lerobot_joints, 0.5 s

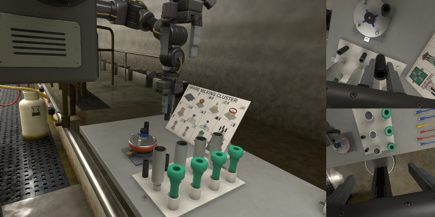R joints 141 13 -118 130 -47 29 -154, 374 -101 452, 0 0 -100, 0 -100 0, 110. L joints 93 10 -110 95 -70 1 92, 503 85 218, 0 0 -100, 99 13 0, 22. Torso joints 895. Base. Camera 9 -549 460, 57 77 -29, 81 -58 7
{"right_j1.pos": 140.7, "right_j2.pos": 12.5, "right_j3.pos": -118.5, "right_j4.pos": 129.8, "right_j5.pos": -46.5, "right_j6.pos": 28.9, "right_j7.pos": -154.1, "right_grip.pos": 100, "left_j1.pos": 93.2, "left_j2.pos": 10.3, "left_j3.pos": -110.3, "left_j4.pos": 95.4, "left_j5.pos": -70.0, "left_j6.pos": 1.2, "left_j7.pos": 92.5, "left_grip.pos": 20, "t1.pos": 895.0, "forward.pos": 0.0, "left.pos": 0.0, "turn_left.pos": 0.0}

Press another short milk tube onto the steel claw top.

{"right_j1.pos": 140.8, "right_j2.pos": 12.6, "right_j3.pos": -118.5, "right_j4.pos": 129.8, "right_j5.pos": -46.6, "right_j6.pos": 28.9, "right_j7.pos": -154.2, "right_grip.pos": 100, "left_j1.pos": 93.2, "left_j2.pos": 10.3, "left_j3.pos": -110.3, "left_j4.pos": 95.5, "left_j5.pos": -70.0, "left_j6.pos": 1.1, "left_j7.pos": 92.6, "left_grip.pos": 8, "t1.pos": 895.0, "forward.pos": -58.0, "left.pos": -7.3, "turn_left.pos": 14.8}
